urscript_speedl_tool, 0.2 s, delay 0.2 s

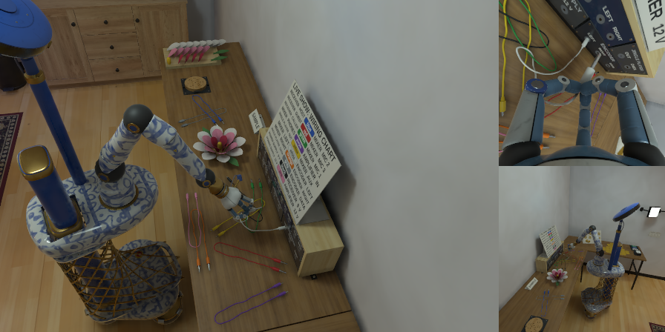R 60 1249 890, 66 75 -4, 33 -34 -88, 1, tips 0 -9 133, 6 2 129, -3 9 133. Base. Camera 1430, 4 74 67, 100 -5 0

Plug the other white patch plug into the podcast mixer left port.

speedl(in_tool([0.060, -0.001, 0.150, 0.16, 0.11, -0.19]), a=5)
rq_move(255)
set_thumb([0.000, 0.000, 0.000])
set_index([0.000, 0.000, 0.000])
set_middle([0.000, 0.000, 0.000])
set_base([0.000, 0.000, 0.00])
